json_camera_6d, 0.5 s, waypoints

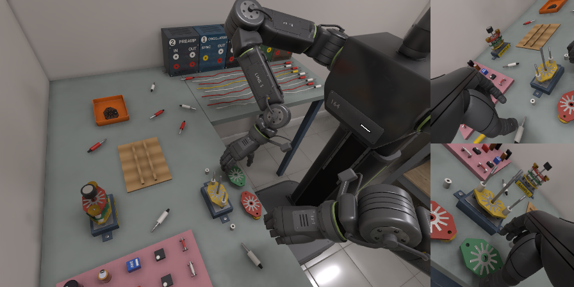R 71 76 696, -10 67 73, -91 24 -34, 68, tips 12 -1 105, 18 80 106, 3 80 105, -10 80 103, -24 81 89. L 133 169 471, -9 47 88, 100 7 6, 16, tips 13 -19 105, 12 -59 106, 6 -36 62, -8 -34 55, -18 -33 50. Base. Camera 619, 9 -67 -73
{"right": {"position": [0.071, 0.076, 0.696], "rotation": [0.407, 0.699, -0.588, -0.908, 0.243, -0.341], "gripper": 0.068, "thumb": [0.012, -0.001, 0.105], "index": [0.018, 0.080, 0.106], "middle": [0.003, 0.080, 0.105], "ring": [-0.010, 0.080, 0.103], "little": [-0.024, 0.081, 0.089]}, "left": {"position": [0.133, 0.169, 0.471], "rotation": [0.033, -0.878, 0.477, 0.996, 0.070, 0.060], "gripper": 0.016, "thumb": [0.013, -0.019, 0.105], "index": [0.012, -0.059, 0.106], "middle": [0.006, -0.036, 0.062], "ring": [-0.008, -0.034, 0.055], "little": [-0.018, -0.033, 0.050]}, "base": [0.000, 0.000, 0.000]}

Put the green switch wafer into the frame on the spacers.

{"right": {"position": [0.067, 0.100, 0.723], "rotation": [0.423, 0.691, -0.586, -0.902, 0.257, -0.347], "gripper": 0.068, "thumb": [0.012, -0.001, 0.105], "index": [0.018, 0.079, 0.105], "middle": [0.003, 0.080, 0.105], "ring": [-0.010, 0.080, 0.103], "little": [-0.024, 0.081, 0.090]}, "left": {"position": [0.133, 0.169, 0.470], "rotation": [0.034, -0.878, 0.477, 0.996, 0.071, 0.060], "gripper": 0.016, "thumb": [0.013, -0.019, 0.105], "index": [0.012, -0.059, 0.106], "middle": [0.006, -0.036, 0.062], "ring": [-0.008, -0.034, 0.055], "little": [-0.018, -0.033, 0.049]}, "base": [0.000, 0.000, 0.000]}
